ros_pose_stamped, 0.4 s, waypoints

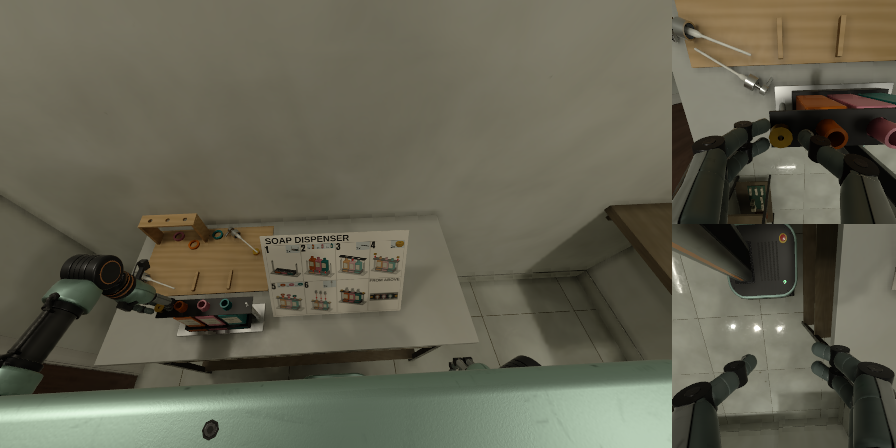R 129 -303 958, 0 0 -100, 100 0 0, 59, tips 0 -39 145, 12 38 146, -12 38 146. L 359 470 967, 0 0 -100, -8 -100 0, 30, tips 0 24 146, 12 -23 147, -12 -23 146. Base. Camera 122 -3 1685, 56 -3 -83, -5 -100 0
right_pose: {position: {x: 0.1286, y: -0.3025, z: 0.9577}, orientation: {x: 0.707, y: 0.707, z: 0.000, w: 0.002}}
right_gripper: {position: 0.0595}
right_thumb: {thumb_x: 0.0000, thumb_y: -0.0387, thumb_z: 0.1454}
right_index: {index_x: 0.0115, index_y: 0.0379, index_z: 0.1464}
right_middle: {middle_x: -0.0115, middle_y: 0.0379, middle_z: 0.1464}
left_pose: {position: {x: 0.3588, y: 0.4695, z: 0.9665}, orientation: {x: 0.999, y: -0.039, z: 0.000, w: 0.001}}
left_gripper: {position: 0.0300}
left_thumb: {thumb_x: 0.0000, thumb_y: 0.0241, thumb_z: 0.1456}
left_index: {index_x: 0.0115, index_y: -0.0229, index_z: 0.1467}
left_middle: {middle_x: -0.0115, middle_y: -0.0232, middle_z: 0.1464}
base: {forward: 0.0000, left: 0.0000, turn_left: 0.000}

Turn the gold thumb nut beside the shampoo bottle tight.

right_pose: {position: {x: 0.1281, y: -0.3027, z: 0.9577}, orientation: {x: 0.706, y: 0.709, z: 0.000, w: 0.001}}
right_gripper: {position: 0.0601}
right_thumb: {thumb_x: 0.0000, thumb_y: -0.0396, thumb_z: 0.1454}
right_index: {index_x: 0.0115, index_y: 0.0385, index_z: 0.1466}
right_middle: {middle_x: -0.0115, middle_y: 0.0385, middle_z: 0.1466}
left_pose: {position: {x: 0.3613, y: 0.4706, z: 0.9673}, orientation: {x: 0.922, y: 0.388, z: 0.000, w: 0.001}}
left_gripper: {position: 0.0305}
left_thumb: {thumb_x: 0.0000, thumb_y: 0.0242, thumb_z: 0.1456}
left_index: {index_x: 0.0115, index_y: -0.0232, index_z: 0.1468}
left_middle: {middle_x: -0.0115, middle_y: -0.0230, middle_z: 0.1464}
base: {forward: 0.0004, left: 0.0000, turn_left: 0.000}
